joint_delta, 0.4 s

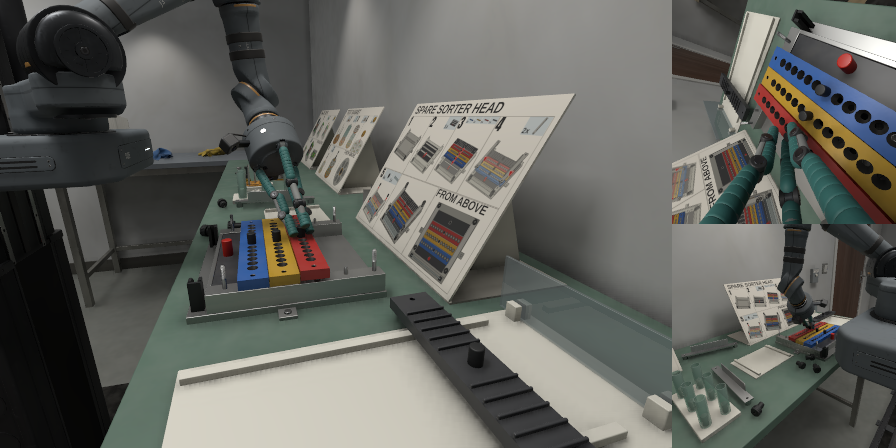R joints 56 -91 45 128 -79 57 6, 441 -171 74, 18 -69 -70, -93 12 -35, 17. Torso joints 802. Base. Camera 374 -729 248, 21 93 -30, 97 -23 -2

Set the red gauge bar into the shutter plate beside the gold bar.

R501497506499497500508492
